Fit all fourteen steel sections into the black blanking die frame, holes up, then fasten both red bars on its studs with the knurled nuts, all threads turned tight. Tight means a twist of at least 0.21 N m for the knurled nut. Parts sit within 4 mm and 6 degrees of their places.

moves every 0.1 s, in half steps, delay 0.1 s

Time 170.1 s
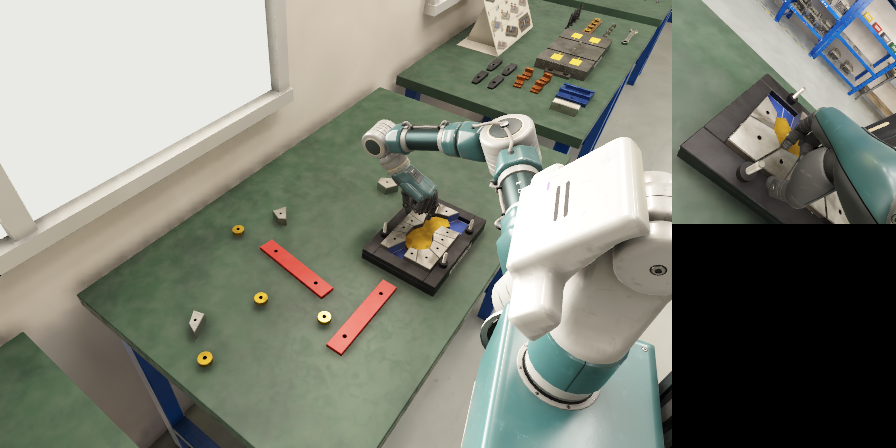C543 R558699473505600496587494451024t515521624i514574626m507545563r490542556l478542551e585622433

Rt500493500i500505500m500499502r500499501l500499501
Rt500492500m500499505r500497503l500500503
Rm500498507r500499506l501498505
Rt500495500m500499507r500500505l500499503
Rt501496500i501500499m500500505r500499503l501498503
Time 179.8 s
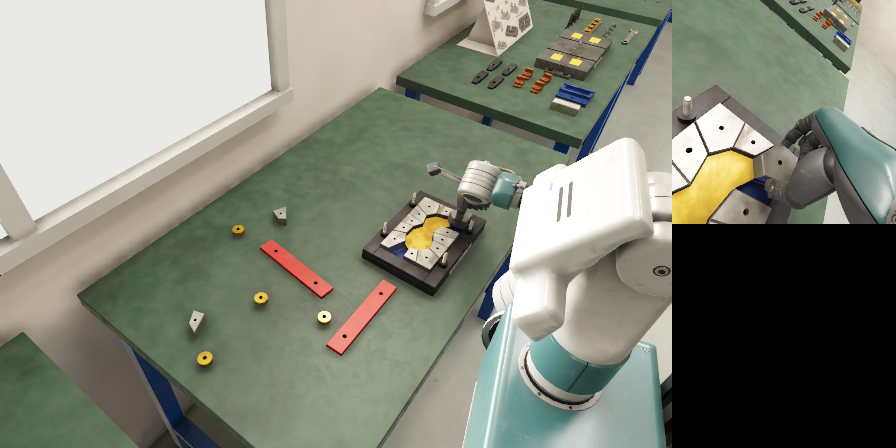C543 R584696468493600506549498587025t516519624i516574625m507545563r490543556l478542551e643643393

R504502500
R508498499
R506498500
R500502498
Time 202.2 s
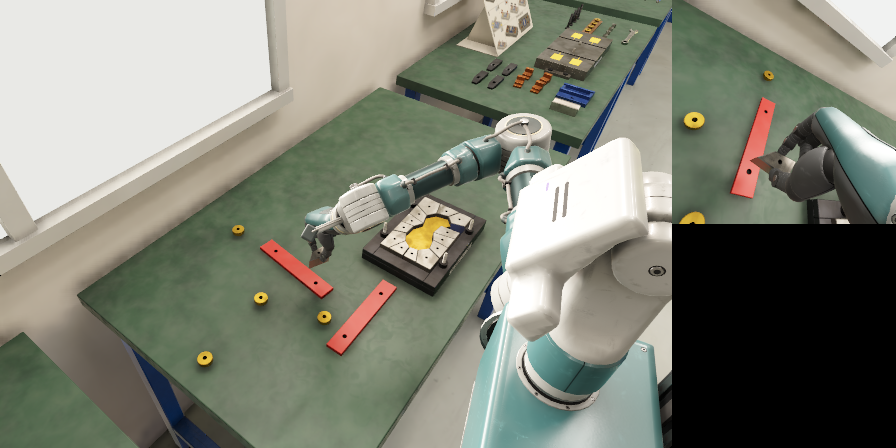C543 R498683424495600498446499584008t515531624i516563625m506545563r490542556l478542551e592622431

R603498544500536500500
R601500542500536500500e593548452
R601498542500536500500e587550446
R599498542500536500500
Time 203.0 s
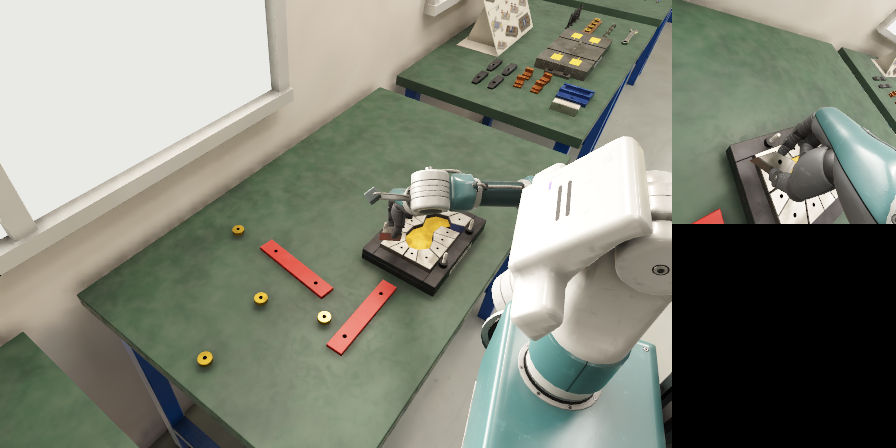C543 R540683442492600501495499600008t515531624i516563625m506545563r490542556l478542551e628638411

R599498542500536502500e546532439
R599498542502538502500
R597498542502536500500
R591498538502534500500
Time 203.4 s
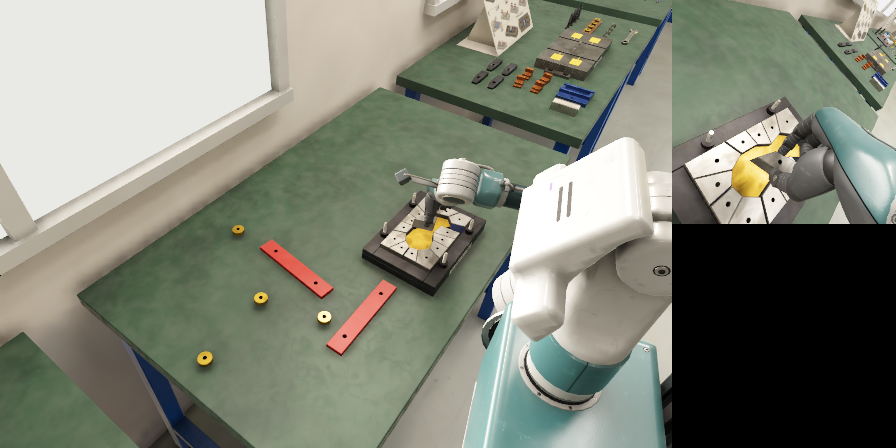C543 R561683452491600503521499598008t515531624i516563625m506545563r490542556l478542551e638643399

R580498535502530500500
R560498524500522500500e513510477
R537498516500514500500
R514498507
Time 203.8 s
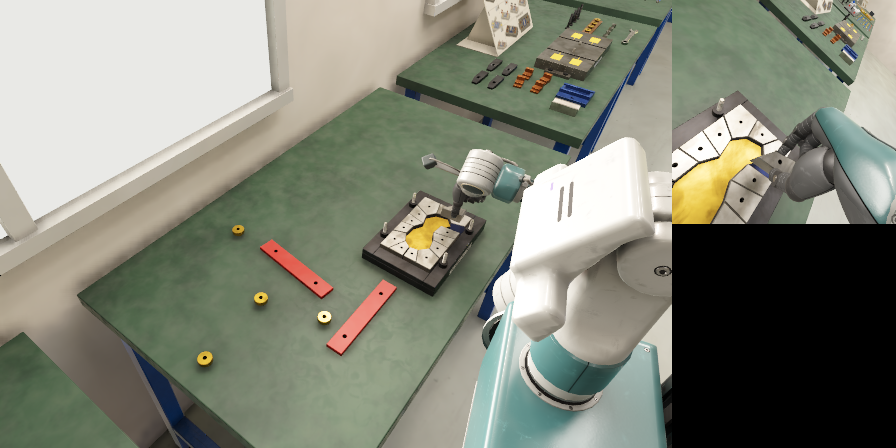C543 R578683459492600505541499591008t515531624i516563625m506545563r490542556l478542551e643645392

hold
R498498498
hold
hold
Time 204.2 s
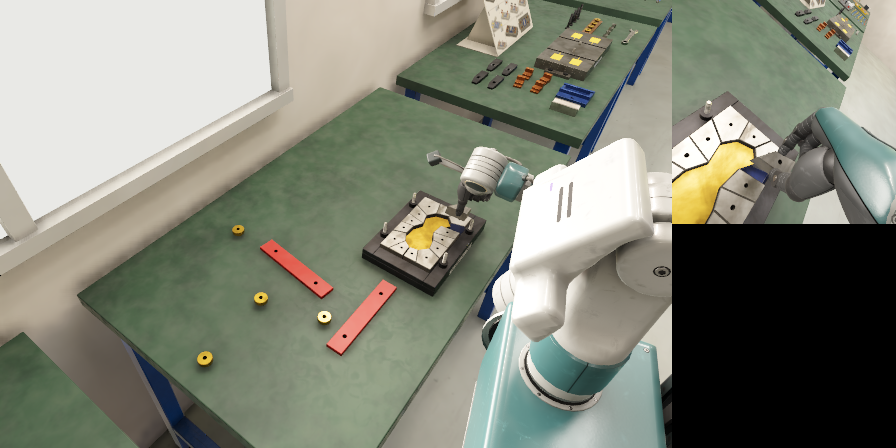C543 R580683460492600505544499590008t515531624i516563625m506545563r490542556l478542551e643645391

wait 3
R498498498
hold
hold
R498506498
R496516498
R498536498t503519493i502482494r500501499
R498548498
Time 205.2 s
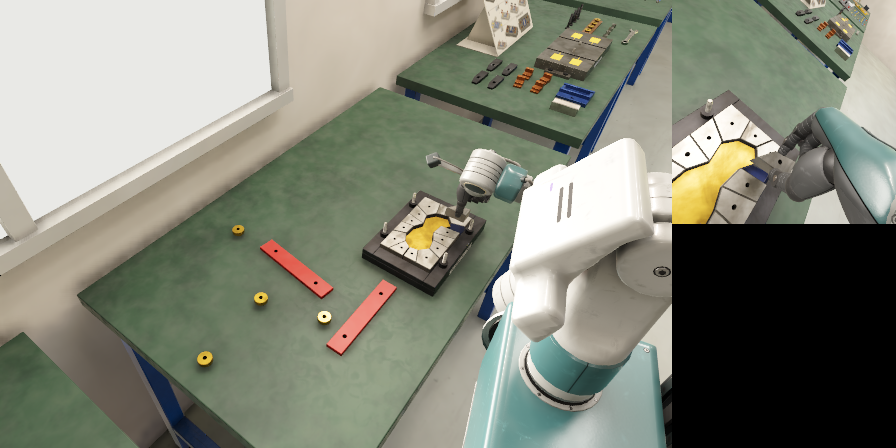C543 R579685460492600505544499590008t515531624i516563625m506545563r490542556l478542551e643645391

R500542498e500508496
R498526498e500510496
R498516498
R496514498
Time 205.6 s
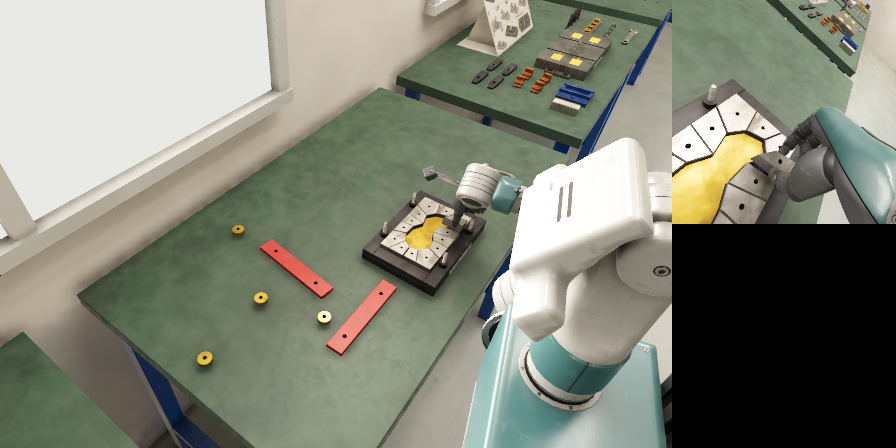C543 R579693461492600505544499590008t517532624i515564625m506545563r490543556l478542551e643646390

R498512498
R498506498
R500502496
R502502494
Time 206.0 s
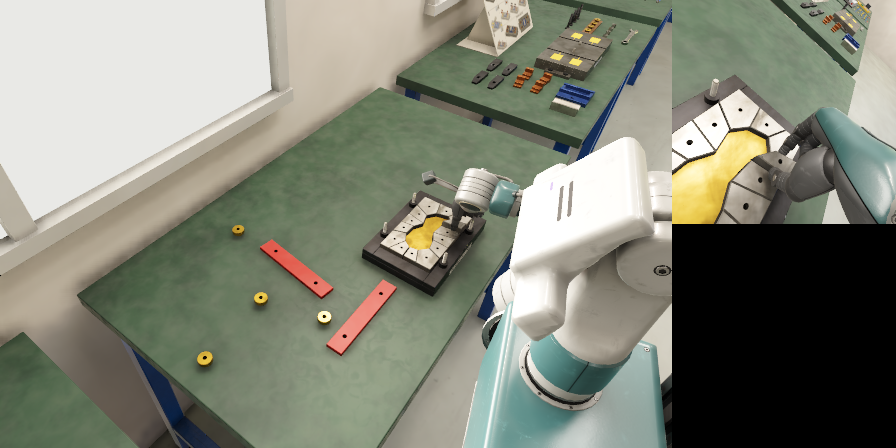C543 R579696461492600505543499590008t516532624i515564625m506545563r490543556l478542551e643647391

R504502496
R502506496t501513496i503485496
Rt501505499i501495499
Rt500499500i500501500
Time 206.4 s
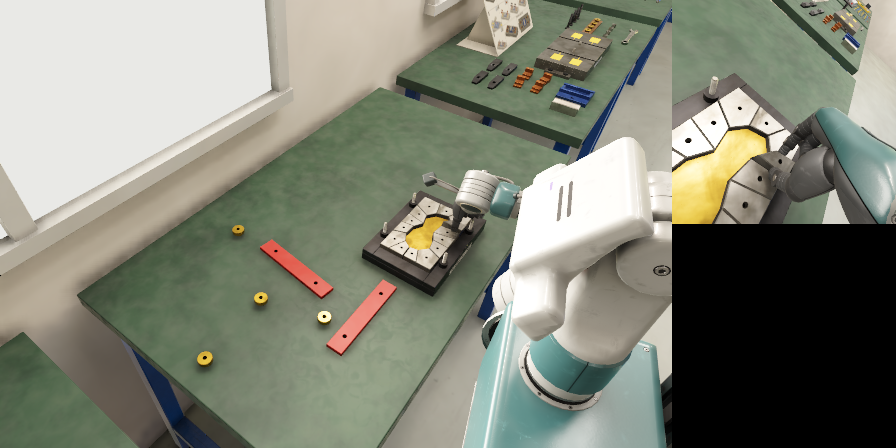C543 R579696460492600505543499590008t516532624i515564625m506545563r490543556l478542551e643647390

Rt500499500i499501500
Rt500498500i499502500
Rt500498500i499502500
Rt500496500i500505500
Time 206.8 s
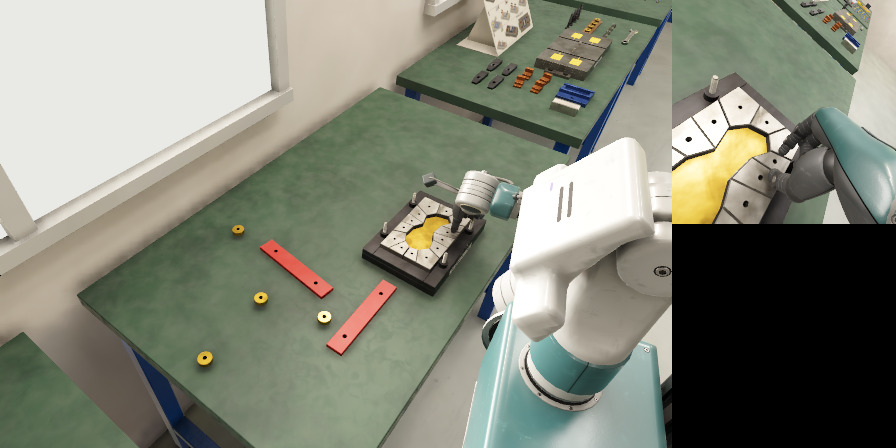C543 R579696460492600505543499590010t516530624i515566626m506545563r490543556l478542551e643647390

hold
Ri500504500
hold
hold
